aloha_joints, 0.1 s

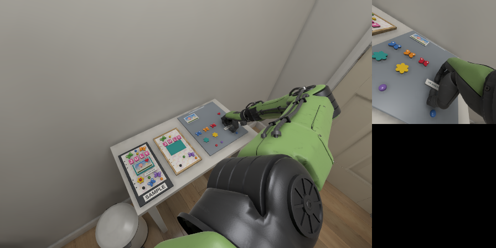R joints -52 79 64 21 97, 276 -650 -4, 3 10 -99, 95 -30 0, 12, tips 18 28 107, 18 66 108, 6 43 74, -10 40 66. Torso joints 723. Base. Head -51 48. Camera 99 -62 669, 42 -52 -75, -78 -63 0
[-0.902, 1.381, 1.111, 0.359, 1.686, 0.12, 0.018, 0.028, 0.107, 0.018, 0.066, 0.108, 0.006, 0.043, 0.074, -0.010, 0.040, 0.066, 0.723, 0.000, 0.000, 0.000, -0.893, 0.841]

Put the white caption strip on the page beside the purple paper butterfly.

[-0.902, 1.381, 1.111, 0.361, 1.687, 0.07, 0.018, 0.032, 0.107, 0.018, 0.061, 0.108, 0.006, 0.043, 0.074, -0.010, 0.040, 0.066, 0.724, 0.000, 0.000, 0.000, -0.891, 0.841]
